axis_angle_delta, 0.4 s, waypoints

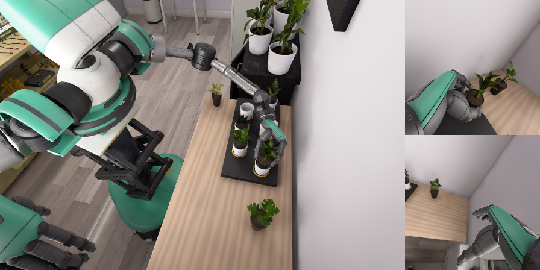R 372 -380 364, 2 14 -99, 99 -15 0, 96, tips 15 -12 123, 21 106 124, 4 106 125, -13 107 122, -28 104 102. L 655 53 98, -15 -84 -52, -98 17 0, 28, tips 15 -17 125, 14 -75 126, 7 -45 64, -11 -42 57, -22 -41 52. Camera 645 -356 723, -30 54 -79, 91 40 -7

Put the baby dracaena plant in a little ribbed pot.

right position: 0.0 0.0 0.0
left position: 0.0 0.0 -0.9; rotation: -0.05 -0.51 0.86 0.1; gripper: 1.3; thumb: 0.0 -0.2 0.0; index: 0.1 0.2 0.0; middle: 0.0 0.0 0.0; ring: 0.0 0.0 0.0; little: 0.0 0.0 0.0
